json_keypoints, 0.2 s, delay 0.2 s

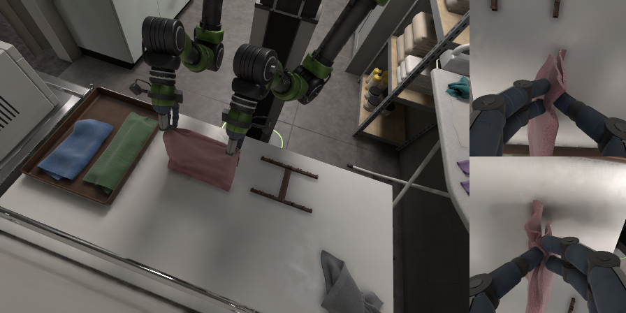R 520 -201 1078, 3 0 -100, -98 -22 -3, 0, tips 0 -13 144, 12 3 146, -12 4 146. L 522 -3 1077, 3 0 -100, 100 0 3, 3, tips 0 13 144, 12 -6 147, -12 -7 146. Base. Camera 859 59 1628, -48 -8 -87, -32 94 9
{"right": {"points": [516.4, -200.4, 1197.6, 529.6, -198.7, 1078.0, 510.1, -203.1, 1077.4], "thumb": [0.0, -12.8, 144.4], "index": [11.5, 3.0, 146.1], "middle": [-11.5, 3.7, 146.4]}, "left": {"points": [518.7, -2.5, 1197.4, 533.5, -2.9, 1077.8, 510.7, -2.9, 1077.1], "thumb": [0.0, 13.4, 143.8], "index": [11.5, -5.7, 146.8], "middle": [-11.5, -7.2, 146.0]}, "base": [0.0, 0.0, 0.000]}

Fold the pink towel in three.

{"right": {"points": [512.4, -201.9, 1215.0, 525.8, -200.2, 1095.3, 506.3, -204.6, 1094.8], "thumb": [0.0, 0.8, 138.5], "index": [11.5, -7.6, 141.2], "middle": [-11.5, -7.5, 141.0]}, "left": {"points": [515.7, -3.1, 1214.3, 529.3, -3.4, 1094.7, 509.4, -3.3, 1094.1], "thumb": [0.0, 1.0, 138.7], "index": [11.5, 6.7, 141.1], "middle": [-11.5, 2.2, 141.8]}, "base": [-0.1, -0.2, 0.000]}
